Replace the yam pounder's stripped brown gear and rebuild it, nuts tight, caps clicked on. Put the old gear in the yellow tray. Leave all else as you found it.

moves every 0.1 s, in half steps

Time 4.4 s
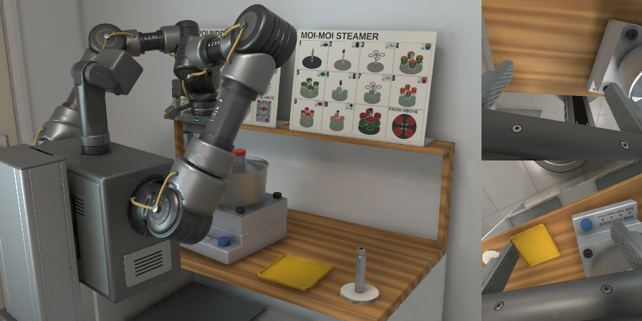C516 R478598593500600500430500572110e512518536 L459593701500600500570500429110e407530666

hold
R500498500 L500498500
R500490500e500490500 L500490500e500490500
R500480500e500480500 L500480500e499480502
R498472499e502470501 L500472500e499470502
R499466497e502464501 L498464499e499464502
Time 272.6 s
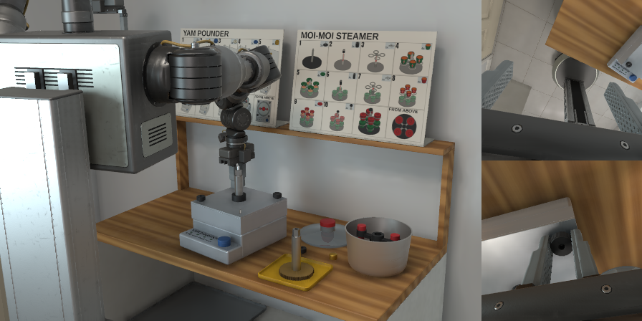C516 R496642682500600500570500571023e511545629 L398530708500600500592500461110e362467656

R499498497500610500500
R499498497500612500500
R499498497500610500500
R499498497500608500500e501512498
R499498497500610500500e500500500
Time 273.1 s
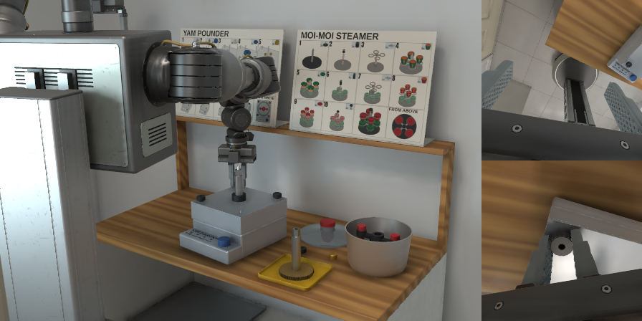C516 R496642682500600500594500466023e512550628 L398530708500600500592500461110e362466656

R499498497500610500500e503498497
R498498499500608500500e501500498
R498498499500608500500e501500496
R498498499500610500500e501498496
R498498499500610500500e500498500
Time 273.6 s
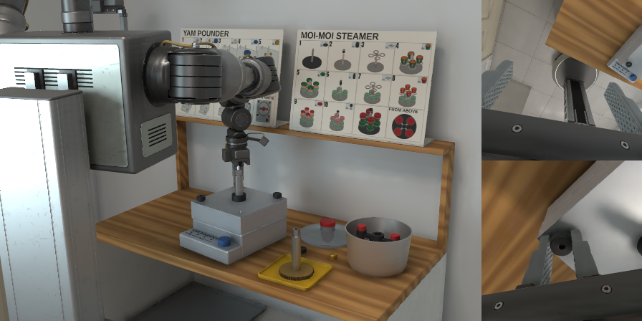C516 R496642682500600500519500402023e512550628 L398530708500600500592500461110e362467656

R498498499500610500500e500498500
R498498499500608500500e503500497
R498498499501608498500e500502500
R498498499500610500500e500502500
R498498499500610500500e500500500
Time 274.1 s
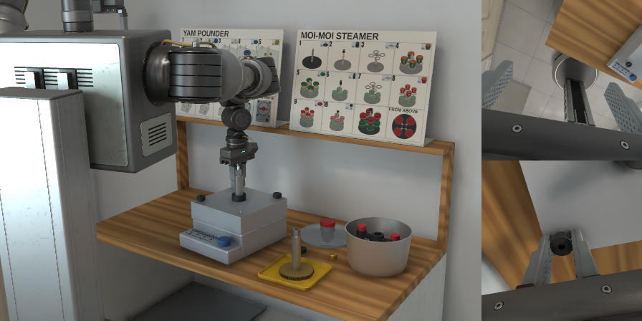C516 R496642682500600500426500433023e512550628 L398530708500600500592500461110e362466656

R498498499500608500500e499498502
R498498499500608500500e499498502
R498498499500608500500e499500502
R498498499500610500500e503500499
R498498499500602500511
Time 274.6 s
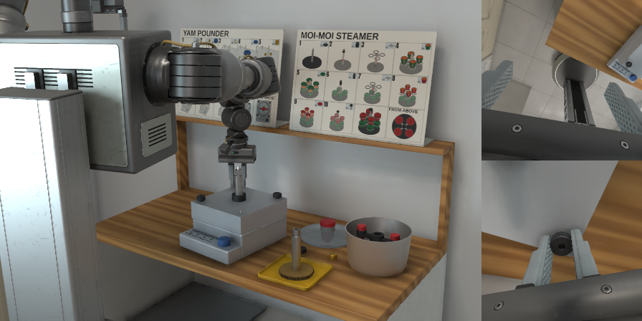C516 R496642682500600500404500528023e512550628 L398530708500600500592500461110e362467656

R498498499500564500500
R498498499501524498500
hold
hold
hold
hold
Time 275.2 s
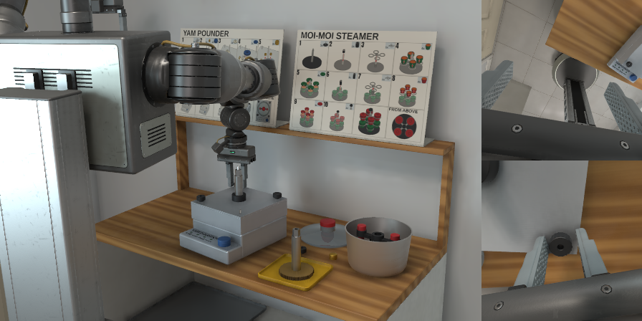C516 R495642682501600500411500546034e512552628 L398530708500600500592500461110e362467656

hold
hold
R500500500500454500500
R500500500500408500500
R500500500500392500500e498474506
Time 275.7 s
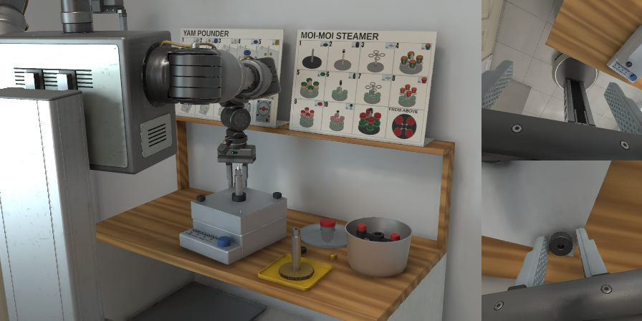C516 R496642682500600500403500524034e512550628 L398530708500600500592500461110e362467656

R501500498500390500500
R501498498500390500500
R501500498500390500500
R500498500500390500500
R498500499498390499500
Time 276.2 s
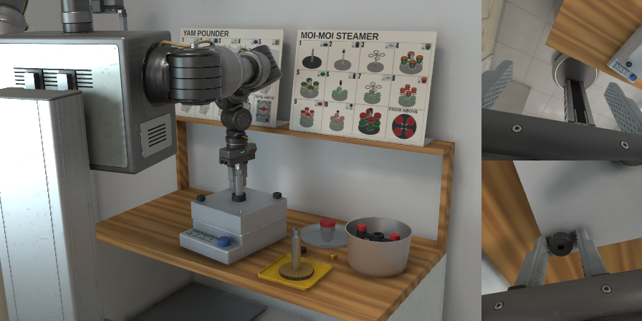C516 R496642682500600500437500422034e511544629 L398530708500600500592500461110e362467656

R500498500500392500500
R500500500500392500500e497492503
R500498500500392500500e499502502
R499500497500392500500
R501500498500392500500e498492499
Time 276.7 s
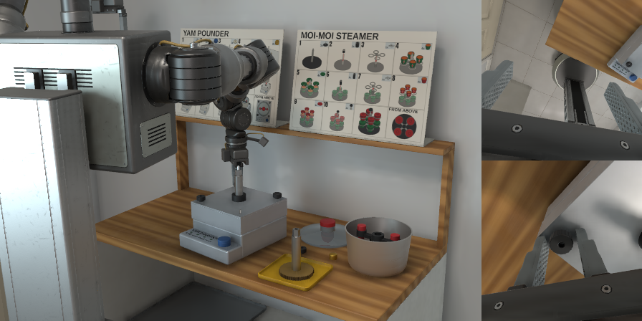C516 R496642682500600500534500406034e510541630 L398530708500600500592500461110e362467656

R500500500500390500500e499504502
R500500500500390500500e501504498
R500500500500392500500e501502498
R500500500500390500500e499502502
R500500500500390500500e498498499
